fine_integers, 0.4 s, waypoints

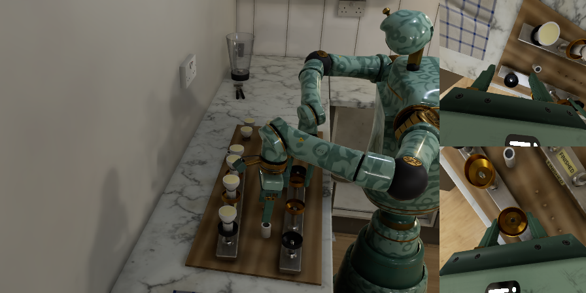R 376 223 1034, 12 30 -95, 93 -36 0, 56. L 450 485 1117, 10 3 -99, 20 -98 0, 72. Base. Camera 372 1376 1821, 18 -84 -51, -98 -20 -1
37627,22297,103436,-24144,-16522,-4047,5558,44984,48490,111678,-31059,-3188,-1606,7210,0,0,0

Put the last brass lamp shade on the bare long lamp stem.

37897,22308,103141,-24153,-16537,-4018,5102,45046,48547,111621,-31065,-3189,-1595,7210,3,2,2
